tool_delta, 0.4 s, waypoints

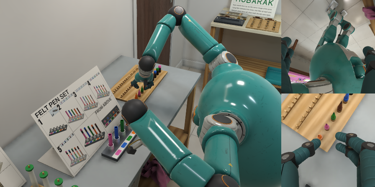R 5 773 1210, -9 84 53, 98 -1 19, 27, tips 0 -22 145, 12 21 147, -12 22 147. L 74 678 630, 39 91 14, -36 1 93, 126, tips 0 75 145, 12 -74 147, -12 -74 147. Base. Camera 888, 0 56 83, 100 0 0

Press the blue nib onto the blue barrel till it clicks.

R582543572493448522501t500500500i500500500m500500500 L500500500500500500500 B500500500
